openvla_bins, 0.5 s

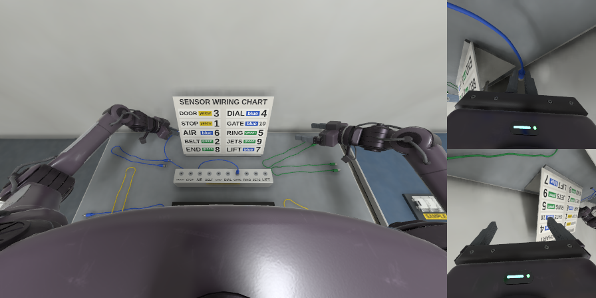R 347 -74 619, -55 -21 81, -79 45 -42, 110. L -252 -89 790, 46 11 88, -60 -70 39, 13. Base. Head 0 60. Camera 709, 0 -49 -87

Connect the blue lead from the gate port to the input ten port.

128 128 128 128 128 128 255 128 94 68 128 128 128 0 128 128 128 128 128
